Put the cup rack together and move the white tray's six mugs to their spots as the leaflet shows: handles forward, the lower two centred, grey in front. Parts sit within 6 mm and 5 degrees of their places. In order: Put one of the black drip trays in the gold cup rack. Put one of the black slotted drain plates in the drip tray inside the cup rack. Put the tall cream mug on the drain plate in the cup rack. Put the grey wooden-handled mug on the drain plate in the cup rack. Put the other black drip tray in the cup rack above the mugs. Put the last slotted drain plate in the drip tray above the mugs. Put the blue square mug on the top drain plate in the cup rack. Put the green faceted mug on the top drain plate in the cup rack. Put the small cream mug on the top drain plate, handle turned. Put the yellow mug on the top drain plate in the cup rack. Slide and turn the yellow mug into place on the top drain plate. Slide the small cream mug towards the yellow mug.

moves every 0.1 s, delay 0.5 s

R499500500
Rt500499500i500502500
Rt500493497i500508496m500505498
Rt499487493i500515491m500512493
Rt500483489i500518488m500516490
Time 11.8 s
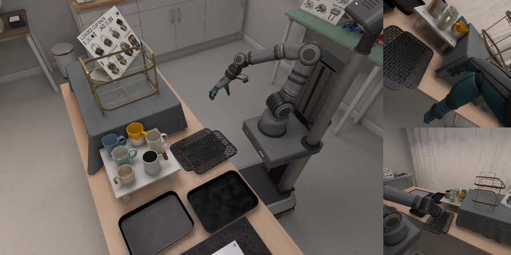C547 R535712502500600500406500466081t513490603i518589604m503590605e622635479

Rt499485489i500516489m500516488
Rt499490491i500512490m500511491
Ri500509492
Ri500506494
Rt501499499i500504495
Rt502500500i500503496
Ri501503496
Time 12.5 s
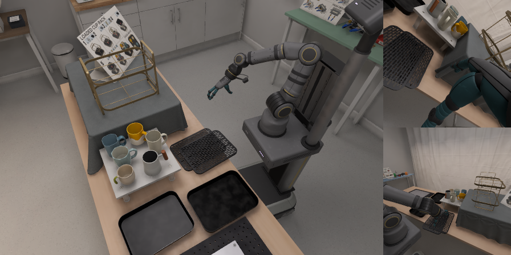C547 R535712502500600500406500466081t512472592i518605596m503607595e622635479

R499496500i501503496e500496500
R499488500i501503496e500488500
R499479500i500502497e500480500
R499473500i500502497e501476499
R499471500i500502497e502476499
R499473500i500502497e501476499
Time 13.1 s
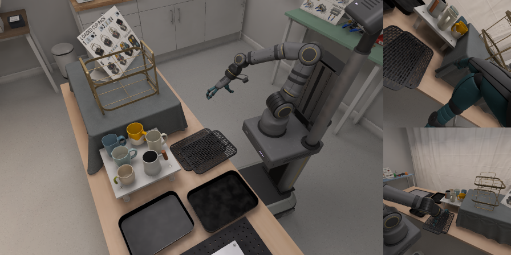C547 R535712502500600500406500466081t513469589i518610592m503610591e622635479

R499479499i500502497e499476501
Ri500502497e498482501
Ri500503496
Ri500503496
Ri500503496
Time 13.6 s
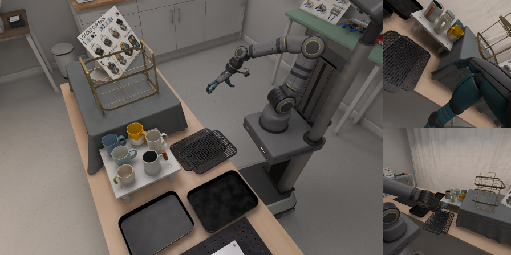C547 R535701502500600500406500466081t513469589i518610592m503610591e623625479

Ri500502497
Ri500502497
Ri501502497
Ri501502497
Ri501502497
Ri500502497
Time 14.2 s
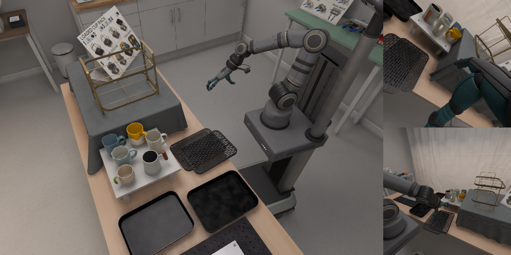C547 R535698502500600500406500466081t513469589i517610592m503610591e622621479

Ri500502497
Ri500502496
hold
R499500499500500499500t500502502i500495503m500498502
R495506490500502496500t500507506i500482512m500492506
R490513478501505491500t500512509i500485510m500488509
R484523460502510484500i500484510m500488509
R481530446503514480500i500487506m500488508
R484535436505517479500t500504502i500487504m500488506
R489537432506520481500t500504502i500487502m500488504
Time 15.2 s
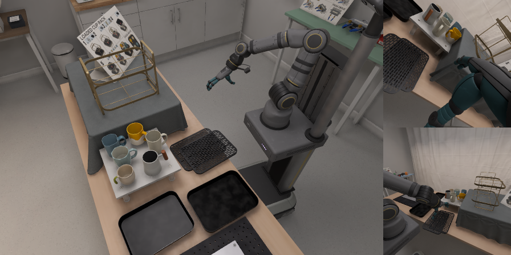C547 R535698501501600500406501466081t513470590i518609591m503610592e622621479

R496536431508523485500t499505503i500491501m500488502
R501534430510525490500t499506504i500490501m500490501
R507532429511526495500t500507503i500487500m500488500
R511531429512527499500t500509503i500488500m500488500
R516530429512528504500t500513502i500490500m500488500
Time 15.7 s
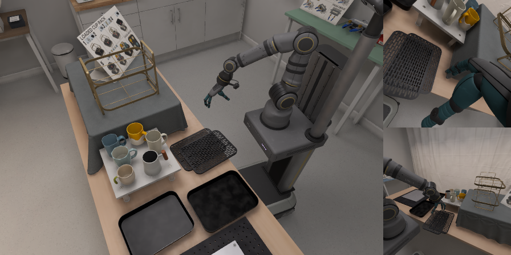C547 R529712477531595503406531488081t513483599i518583605m503590604e604617471

R519528430513528508500t500513501i500489500m500488500
R523527430513528513500t500511500i500489500m500488500
R526526431512528516500t500509499i500494500m500488500
R529525432512527519500t500511500i500496500m500495500
R531524432511527521500t500512500m500495500
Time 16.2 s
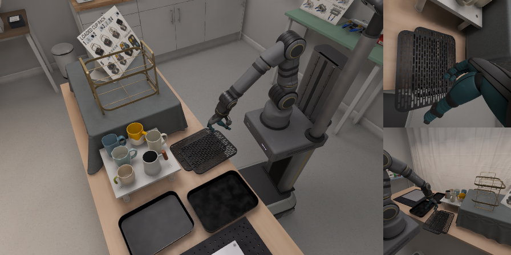C547 R533726445540591505413537531064t513493604i518567605m503572605e588618462

R533524433511526523500t500512500m500497500
R535523434511525523500t500512500
R535522437511522523500t500507499i500494499m500496499
R533521443510520521500t500501500i500499500m500499500
R527517456508515517500t500501500
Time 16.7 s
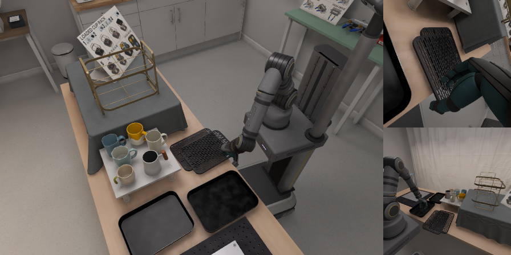C547 R545739414520597511429507571035t513511605i518557606m503559605e578630437

R519512470506511511500t500502500i500503500m500501500
R509506485503506506500m500501500
hold
R499500499
hold
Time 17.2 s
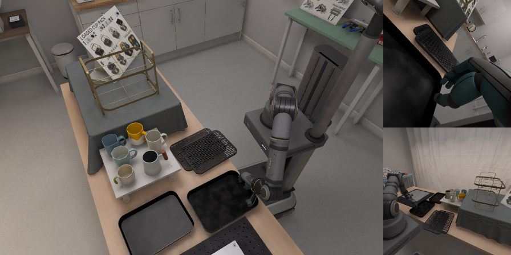C547 R559748387493596526460473588022t513520604i518554605m503555605e584657410

hold
hold
hold
hold
R499499502
hold
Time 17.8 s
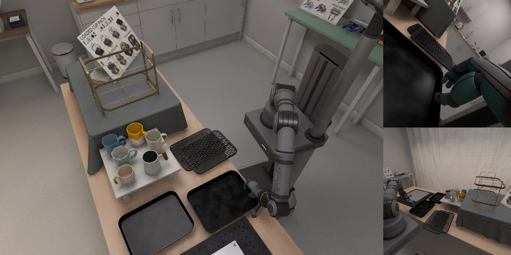C547 R561750382489595529467469589021t513522604i518556605m503556605e586664407

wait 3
B508501505
B522504515
B537507525
B548509532
B552510536
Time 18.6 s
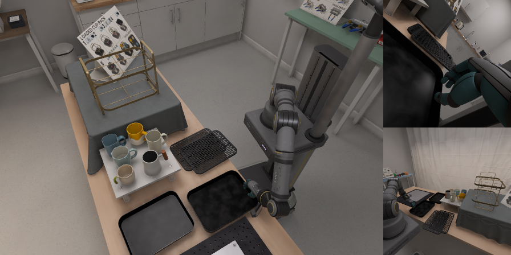C547 R561750383489595529467469589021t513522604i518556605m503556605e586663407

B551509535
B543508529
B530505520
B514502510
hold
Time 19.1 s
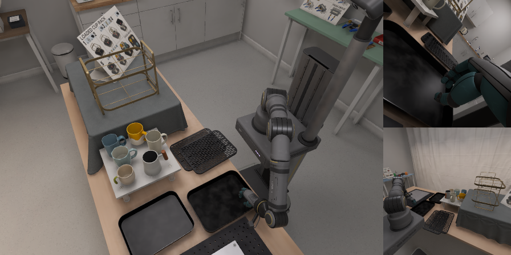C547 R552750367486595528458469585021t513522604i518556605m503556605e575664394

hold
hold
hold
hold
hold
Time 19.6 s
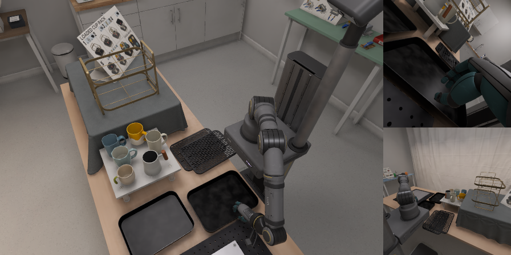C547 R548750357485595527453469583021t513522604i518556605m503556605e569663384

R497511502
R495522503
R494529503
R495528503
R497524502
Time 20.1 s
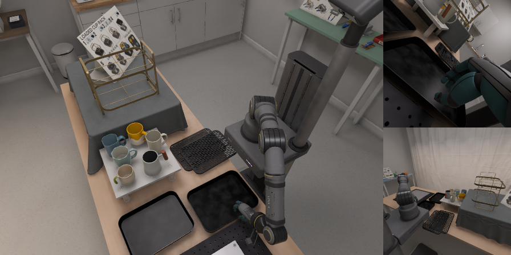C547 R548750357485595527453469583021t513522604i518556605m503556605e569664384

R499519501t500502500i500498500m500497500
R500512499t500504500i500496500m500495500
R501506499i500496500
R501502498t500504500i500496500m500495500
Rt500503500i500496500m500495500
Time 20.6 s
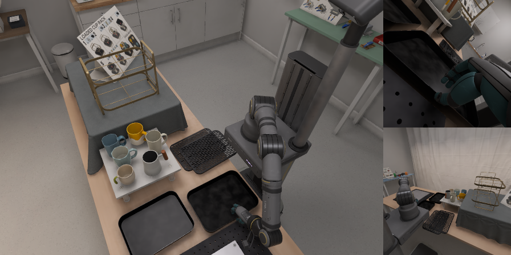C547 R546760358485595527453469583021t513522604i518556605m503556605e568670383

Ri500496500m500495500
Rt499502501i500495500m500495500
Rt499502501i500495500m500495500
Rt499503501i500495500m500495500
Rt500504500i500495500
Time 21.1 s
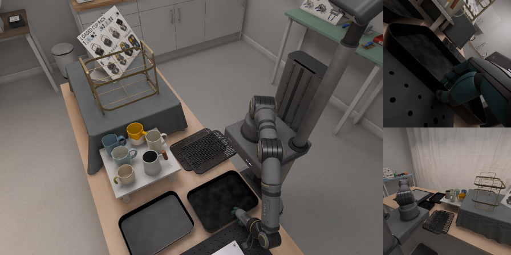C547 R546764357485595527453469583011t513528604i518552605m503550605e569675382

Rt501507498i500496499m500498499
Rt502520491i499488494m501494496
R499498500t505532481i498481488m501489493
R499488500t505533479i498479487m501487492
R499476500t505533480i497478487m501486492
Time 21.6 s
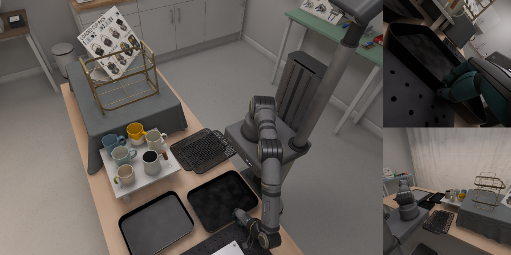C547 R546764357485595527453469583000t513531605i518544606m503543606e569675382

R500465501
R500458501t505531481
R500454501
R499455501
R499462501i497476486m502485491
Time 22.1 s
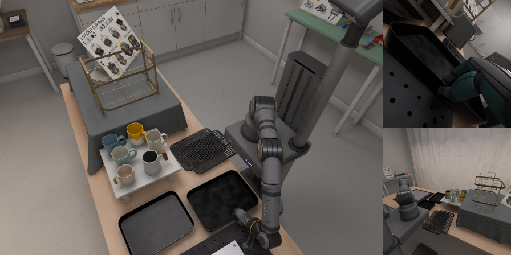C547 R546761357485595527453469583000t513535603i518543605m503543605e569672382

R499472501e497484507
R499484500
hold
hold
R500499501
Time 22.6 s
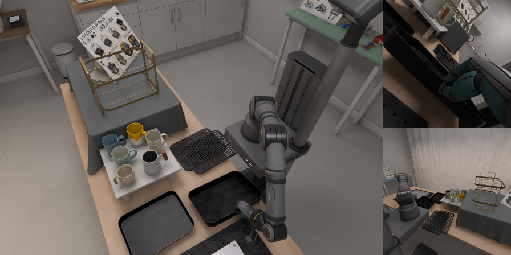C547 R547744357485595526453470583000t513536603i518544605m502544606e569660386

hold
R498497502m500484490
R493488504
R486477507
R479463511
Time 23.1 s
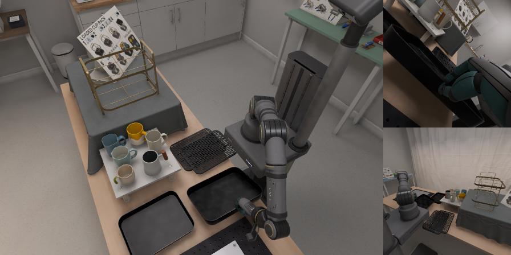C547 R546738357485595526453470583000t513536603i518544605m504544606e568655387

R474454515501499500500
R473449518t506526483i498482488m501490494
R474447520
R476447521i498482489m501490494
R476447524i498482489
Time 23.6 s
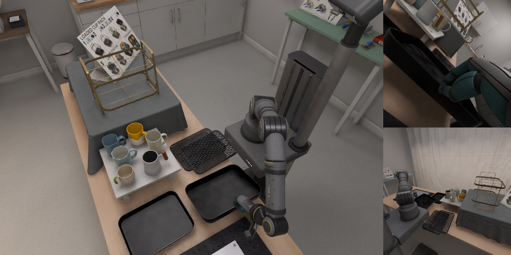C547 R542731359485595526453470583000t512541601i518539603m504540604e567650391

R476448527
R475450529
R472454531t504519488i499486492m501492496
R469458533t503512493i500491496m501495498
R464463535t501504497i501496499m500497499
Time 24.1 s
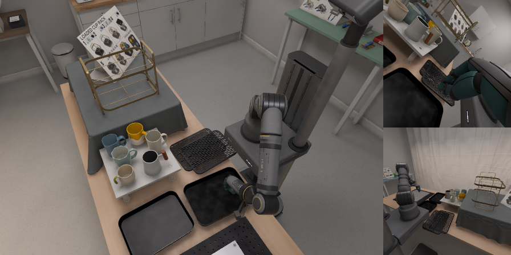C547 R531707368485595527452469582000t511543601i517539603m503540604e565634403

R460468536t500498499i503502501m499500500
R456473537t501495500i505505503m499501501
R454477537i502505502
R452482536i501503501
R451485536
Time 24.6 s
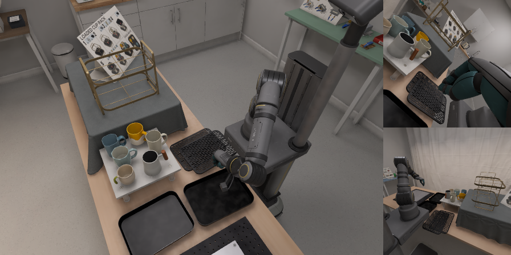C547 R518687382485595527452469582000t509540601i515538603m504541605e565624419

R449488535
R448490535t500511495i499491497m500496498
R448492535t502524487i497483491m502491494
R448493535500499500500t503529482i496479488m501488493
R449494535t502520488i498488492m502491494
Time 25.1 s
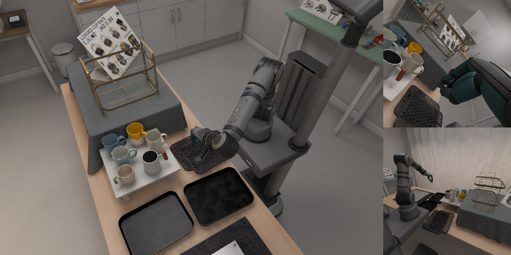C547 R497677398485595527452469582000t511536601i520543606m503542606e563621427

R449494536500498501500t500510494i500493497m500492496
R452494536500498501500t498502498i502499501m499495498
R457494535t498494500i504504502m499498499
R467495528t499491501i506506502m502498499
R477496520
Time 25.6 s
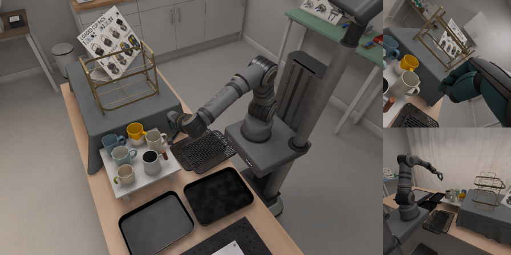C547 R476673412486595527452469582000t511543599i517537603m504542606e559621428

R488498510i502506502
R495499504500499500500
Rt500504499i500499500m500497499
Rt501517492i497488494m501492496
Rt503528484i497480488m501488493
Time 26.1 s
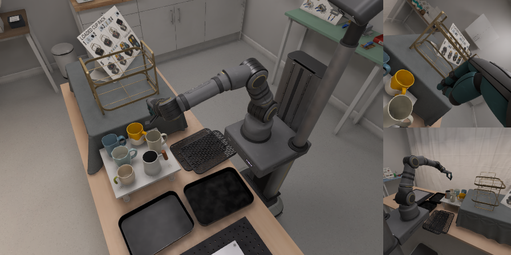C547 R457671428485595527451469581000t509537598i519539604m502543606e550625428

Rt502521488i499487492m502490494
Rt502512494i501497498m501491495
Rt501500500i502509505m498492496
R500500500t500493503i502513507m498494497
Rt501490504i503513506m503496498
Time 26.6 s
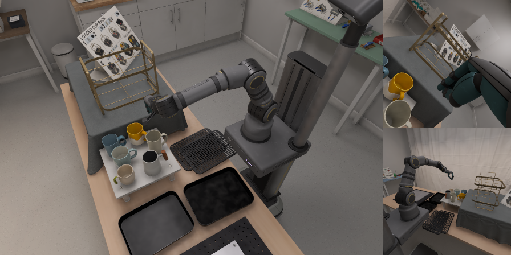C547 R456670429485595527450469581000t507540597i516532602m502543606e550625428

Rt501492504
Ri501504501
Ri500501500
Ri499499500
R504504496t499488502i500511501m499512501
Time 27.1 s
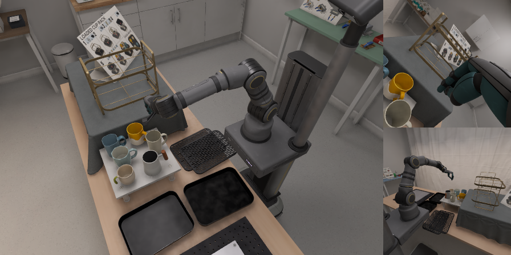C547 R456670429485595527450469581000t507540597i518538604m502544607e550625428

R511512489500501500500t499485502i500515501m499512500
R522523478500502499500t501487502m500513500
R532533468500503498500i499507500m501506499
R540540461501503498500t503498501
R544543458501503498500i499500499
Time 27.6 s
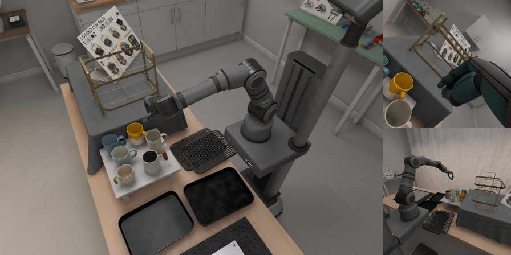C547 R456671429485595527450469581000t507534600i519543606m503544606e550625428

R546544458501503498500t502500501
R546545459501503498500t502501501
R547545460501503498500
R547545460
R548544460500502499500t501500501
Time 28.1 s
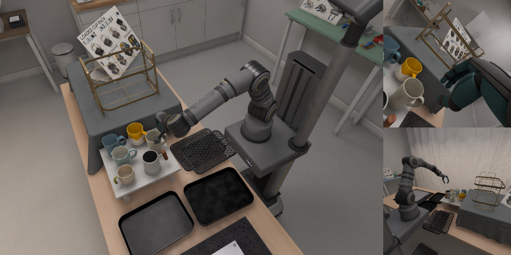C547 R469683416487595528452469582022t509521602i518556606m503555605e552625425

R549545461t501500501e501517474
R549544461500502500500
R549544462t501501500
R550544463
R551545464499501501500
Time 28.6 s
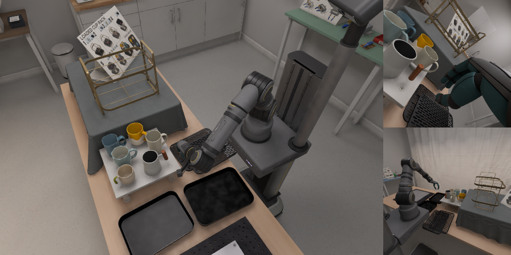C547 R490704397490595530455469583021t511522603i518556605m504555605e554629416

R551545465
R550546465498501501500
R548545467498500501500
R545543470498500502500
R538536476
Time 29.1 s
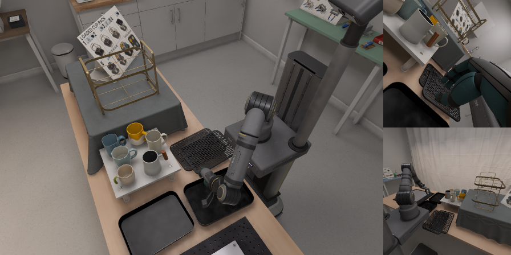C547 R515727378489595531457468584020t512523604i518556605m504555605e557641399

R528527483498500501500
R516516490
R507507496
hold
hold
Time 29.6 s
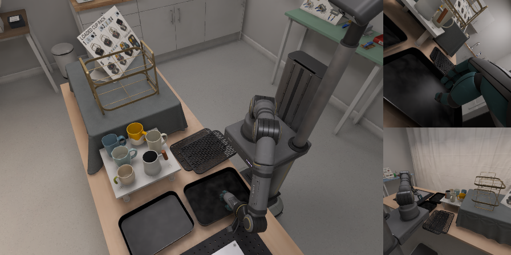C547 R537747363487595529458468585020t512523604i518556605m504555605e564659387

hold
hold
hold
hold
R499499501
hold
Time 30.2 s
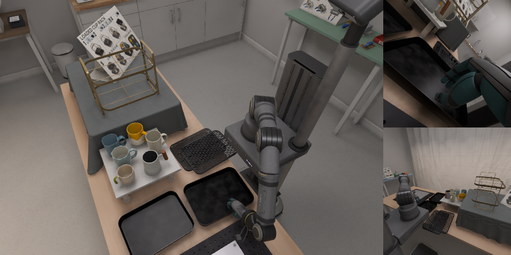C547 R541751360486595528458469585020t512523604i518556605m504555605e566663385

hold
R498511502
R498523504
R497531505
R498530504e496521496
R498525503
R499519502
R499511501
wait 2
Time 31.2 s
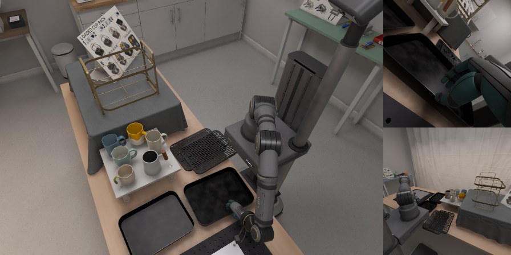C547 R541757361486595528458469585020t512523604i518556605m504555605e566667384

Rt501502500i500498500m500497500
Rt501504500i500495500m500495500
Rm500495500
Rt500503501i500495500m500494500
Rt500503501i500495500m500494500
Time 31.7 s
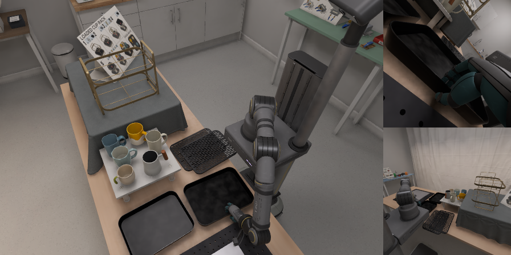C547 R540765362486595528458469585020t512523604i518556605m504555605e565673383

Rt500504500i500495500m500494500
Rt500506500i500495500m500494500
Rt500506500i500495500m500495500
Rt500505500i500495500
Rt500506497i499496498m500497498
